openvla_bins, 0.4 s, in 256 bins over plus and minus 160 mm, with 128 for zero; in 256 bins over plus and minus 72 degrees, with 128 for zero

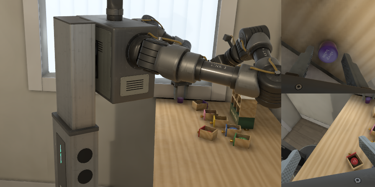R 277 -87 1418, -51 37 78, 79 -16 59, 110. L 228 18 2014, -4 95 32, -91 10 -40, 54. Base. Camera 693, 4 -95 -32

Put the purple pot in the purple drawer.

128 128 128 128 128 128 255 128 128 128 128 128 128 32 128 128 128
